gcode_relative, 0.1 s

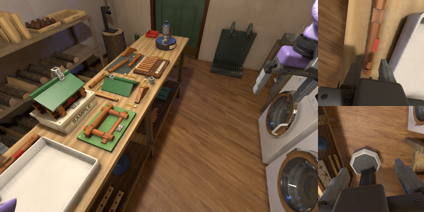R 480 -301 1208, 0 0 -100, -22 -97 0, 94. L 344 670 950, 0 0 -100, -21 -98 0, 36. Base. Camera 129 7 1488, 68 7 -73, 10 -100 0

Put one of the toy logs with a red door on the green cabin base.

T2 G91 G1 X2.1 Y-0.8 Z-14.7
